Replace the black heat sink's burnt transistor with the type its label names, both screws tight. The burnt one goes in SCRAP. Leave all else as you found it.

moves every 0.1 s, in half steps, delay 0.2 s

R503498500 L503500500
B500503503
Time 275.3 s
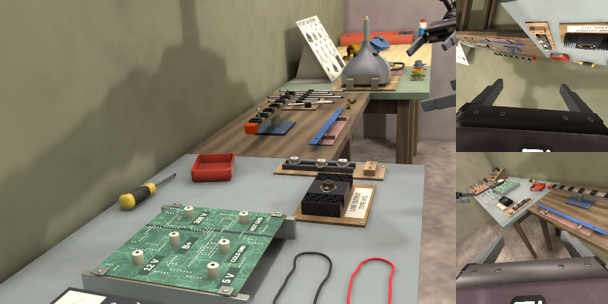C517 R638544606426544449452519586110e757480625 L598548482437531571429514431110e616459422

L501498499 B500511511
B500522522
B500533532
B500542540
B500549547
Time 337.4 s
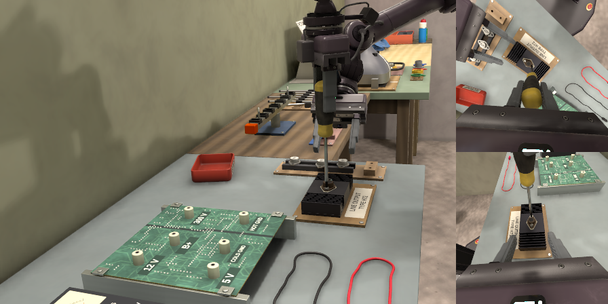C517 R551575494473562426406500534060e638503565 L544549474500600500530500405031e551455404

L503506497500382500500e500502503
L503506497500384500500e499508501
L503506497500382500500e500504503
L503506497500382500500e500502503
L503506497500386500500e499504501
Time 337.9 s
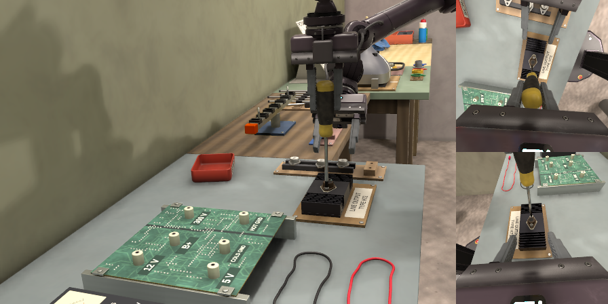C517 R551575494473561426406500534060e638503565 L544549474500600500600500496031e551455404

L503506497500400500500
L503504497501420499500
L501496496501454499500
L503490497501490499500
L503488497500534500500
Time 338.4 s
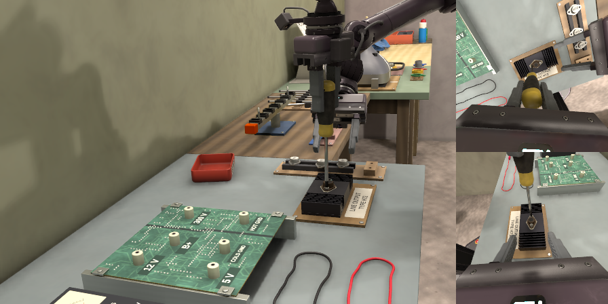C517 R551575494473561426406500534060e638503565 L544549474500600500572500570031e550458403

L503492497501574501500
L503496497500598500500
L503498497500610500500
L501498499500616500500e515468514
L500498497501616501500
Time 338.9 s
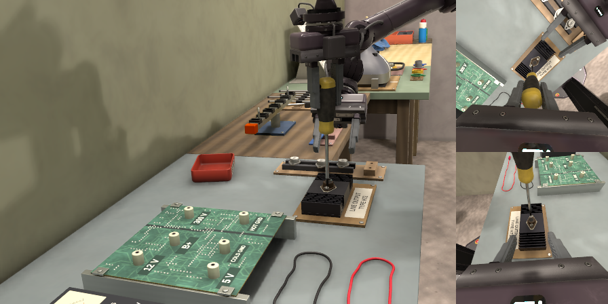C517 R551575494473561426406500534060e638503565 L544547473500600500598500518031e551454403

L501498499501616501500
L503498497500616500500e520468516
L503498497500616500500
L501498499501616501500
L500498497501616501500e523468519
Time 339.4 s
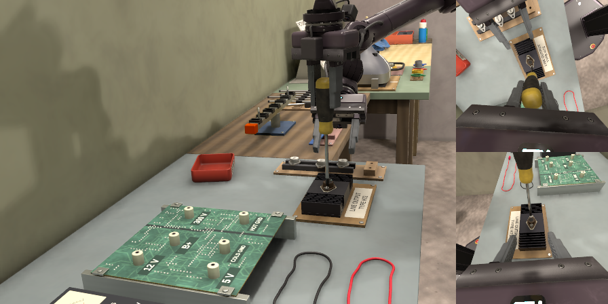C517 R551575494473561426406500534060e638503565 L544547474500600500550500413031e556443407

L501498496500616500500
L503498497500616500500
L501498499501616501500
L501498499501616501500e516486515
L503498497500616500500e506496508
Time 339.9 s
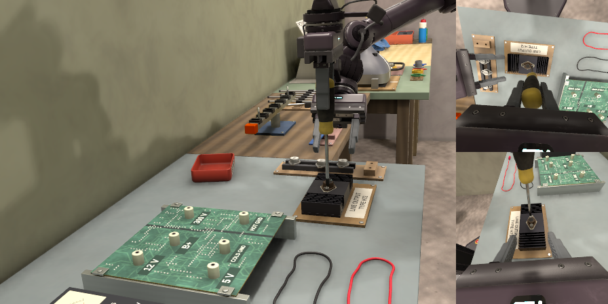C517 R551575494473561426406500534060e638503565 L544547474500600500453500412031e562436410

L501498496500618500500e499504504
L501498499500618500500e497506503
L501498499500616500500e499504504
L503498497500614500500e502502504
L503498497500604500500e494508500
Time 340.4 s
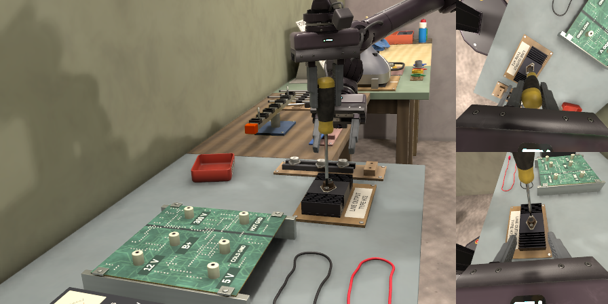C517 R551575494473562426406500534060e638503565 L544547474500600500400500504031e564434411

L503500497500588500500e486518495
L500508497500552500500
L500514497500510500500
L501510499500464500500
L503506497500428500500
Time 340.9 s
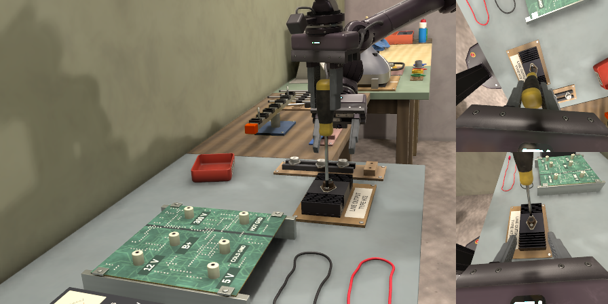C517 R551575494473562426406500534060e638503565 L544549474500600500429500570031e562436411

L503506497500402500500
L503506497501388499500
L501506496501382499500
L503506497501380499500
L503506497500380500500
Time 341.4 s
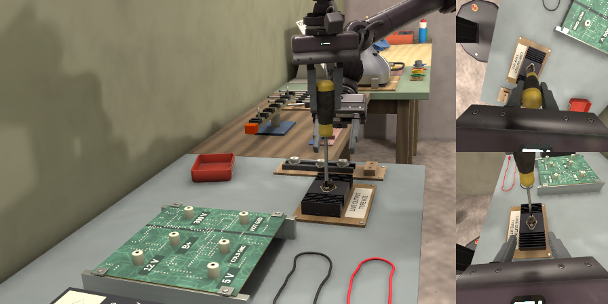C517 R551575494473562426406500534060e638503565 L544549474500600500401500486031e556444407

L503506497500382500500
L503506497501382499500e487528493
L501506496501382499500
L503506497500382500500
L503506497500380500500e494518500
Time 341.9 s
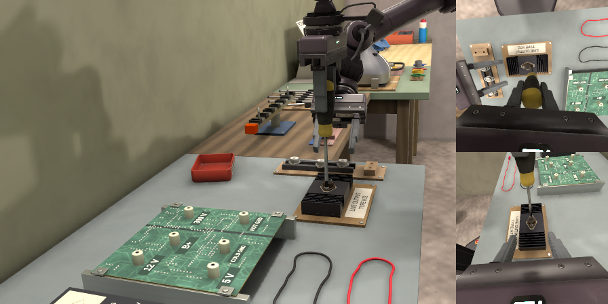C517 R551575494473562426406499534060e638503565 L544549474500600500469500405031e552452404

L503506497500380500500e497510500
L503506497500382500500e497510500
L503506497500382500500e499506501
L503506497500380500500e500502503
L503506497500380500500e499506501
